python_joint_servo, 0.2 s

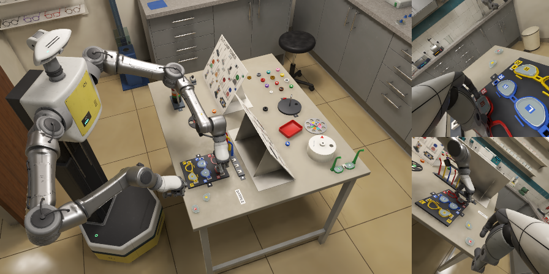R joints 46 78 -64 130 46 -49 49, 570 -271 151, 0 0 -100, 89 46 0, 14, tips 16 29 122, 18 72 123, 7 47 80, -11 44 72. L joints 68 26 -78 70 88 -40 -19, 723 -21 23, -1 -1 -100, -35 94 -1, 23, tips 15 -23 122, 17 -78 123, 7 -47 73, -11 -45 65. Torso joints 811. Base. Camera 888 -948 1298, -16 65 -74, 98 16 -7
right.servo_j([0.807, 1.362, -1.114, 2.261, 0.806, -0.852, 0.847])
right.gripper.move(0.014)
right.move_thumb(0.016, 0.029, 0.122)
right.move_index(0.018, 0.072, 0.123)
right.move_middle(0.007, 0.047, 0.080)
right.move_ring(-0.011, 0.044, 0.072)
left.servo_j([1.188, 0.457, -1.353, 1.220, 1.537, -0.692, -0.326])
left.gripper.move(0.023)
left.move_thumb(0.015, -0.023, 0.122)
left.move_index(0.017, -0.078, 0.123)
left.move_middle(0.007, -0.047, 0.073)
left.move_ring(-0.011, -0.045, 0.065)
torso.move(0.811)
base.move(0.000, 0.000, 0.000)

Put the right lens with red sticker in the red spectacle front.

right.move_ring(-0.010, 0.044, 0.072)
left.gripper.move(0.008)
left.move_thumb(0.014, -0.027, 0.122)
left.move_index(0.017, -0.075, 0.122)
